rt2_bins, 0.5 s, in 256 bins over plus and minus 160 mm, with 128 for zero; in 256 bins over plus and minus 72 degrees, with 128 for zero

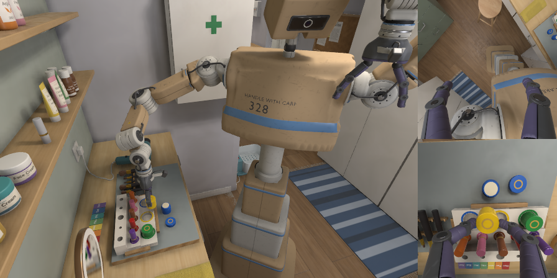R 322 -434 892, 0 0 -100, 82 57 0, 36, tips 0 -27 146, 0 26 146. L 170 226 1387, 0 0 -100, 0 -100 0, 126, tips 0 75 146, 0 -74 147. Base. Camera 844 52 1620, -78 -32 -54, -38 93 -1

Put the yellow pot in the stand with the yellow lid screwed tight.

0 154 128 113 128 128 162 212 128 128 128 128 128 128 128 128 128 128 128 128 0 128 128 128 128 128 128 128 128 128
